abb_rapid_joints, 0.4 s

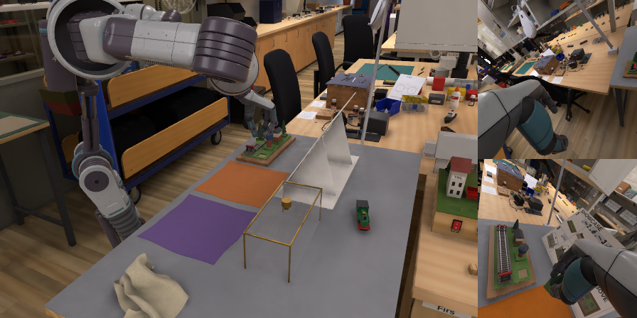R joints 101 69 -118 137 35 -70 93, 497 -262 1014, -1 1 -100, 98 -18 -1, 13, tips 21 40 153, 34 73 155, 9 73 155. L joints 77 88 -74 130 60 -61 49, 522 403 1128, 0 1 -100, -100 0 0, 35, tips 21 -20 153, 21 -96 155, 9 -54 93. Torso joints 569. Base. Camera -97 -1350 1506, 38 82 -44, 90 -44 -3
T_ROB_R: MoveAbsJ [101.1,68.6,-118.1,136.6,34.7,-70.3,93.4], vmax, fine, tool0;
T_ROB_R: g_MoveTo 12.8;
T_ROB_R: Set_thumb [21.2,39.6,153.3];
T_ROB_R: Set_index [33.8,72.6,155.5];
T_ROB_R: Set_middle [9.4,73.2,154.5];
T_ROB_L: MoveAbsJ [76.6,88.1,-74.0,129.7,59.6,-61.2,49.3], vmax, fine, tool0;
T_ROB_L: g_MoveTo 35.1;
T_ROB_L: Set_thumb [21.3,-19.8,152.8];
T_ROB_L: Set_index [21.5,-96.2,154.6];
T_ROB_L: Set_middle [8.8,-54.4,92.7];
Set_torso [569.1];
Set_base [0.0,0.0,0.0];

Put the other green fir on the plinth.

T_ROB_R: MoveAbsJ [98.0,55.3,-116.0,131.9,37.5,-82.9,112.2], vmax, fine, tool0;
T_ROB_R: g_MoveTo 0.0;
T_ROB_R: Set_thumb [22.2,46.3,151.7];
T_ROB_R: Set_index [32.9,68.0,154.1];
T_ROB_R: Set_middle [9.2,70.5,153.5];
T_ROB_L: MoveAbsJ [76.8,88.3,-73.8,129.9,59.7,-61.1,49.3], vmax, fine, tool0;
T_ROB_L: Set_thumb [21.2,-19.8,152.8];
T_ROB_L: Set_index [21.8,-96.2,154.6];
T_ROB_L: Set_middle [8.8,-54.6,91.9];
Set_torso [568.1];
Set_base [0.2,0.0,0.0];
